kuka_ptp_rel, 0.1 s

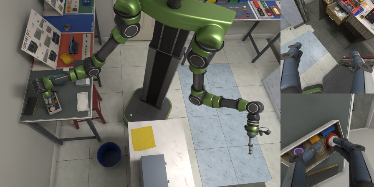R joints 40 37 56 -17 -97 -75, 556 -593 46, 31 21 -93, 77 51 37, 30, tips 0 -24 145, 12 23 147, -12 23 147. L joints 82 12 118 46 -91 89, 252 738 247, 20 61 -77, 97 -23 7, 126, tips 0 75 145, 12 -74 147, -12 -74 147. Torso joints 680. Base. Camera 814 162 1332, -44 -15 -89, -44 90 6

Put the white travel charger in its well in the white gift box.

R: PTP_REL {A1 0.02, A2 0.07, A3 1.13, A4 -0.07, A5 -1.14, A6 -0.39}
R: GRIP(29.9)
